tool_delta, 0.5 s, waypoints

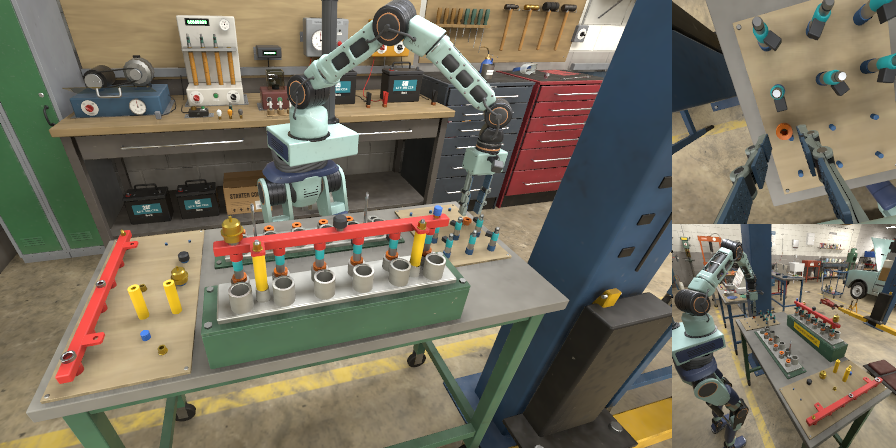R 423 506 908, -1 100 -1, -96 -1 -27, 40. Base. Camera 567, 1 54 84, 100 -3 0

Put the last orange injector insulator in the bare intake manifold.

R501501528500500500500
